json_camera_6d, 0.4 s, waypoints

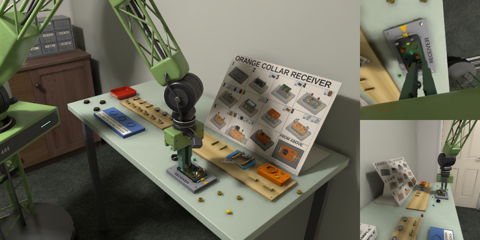R 14 141 944, 1 89 46, -78 29 -55, 12. Camera 1410, -1 -89 -46
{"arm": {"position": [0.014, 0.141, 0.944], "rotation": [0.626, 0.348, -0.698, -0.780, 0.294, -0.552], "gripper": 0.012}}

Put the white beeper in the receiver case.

{"arm": {"position": [0.014, 0.151, 0.949], "rotation": [0.625, 0.348, -0.698, -0.780, 0.294, -0.552], "gripper": 0.000}}
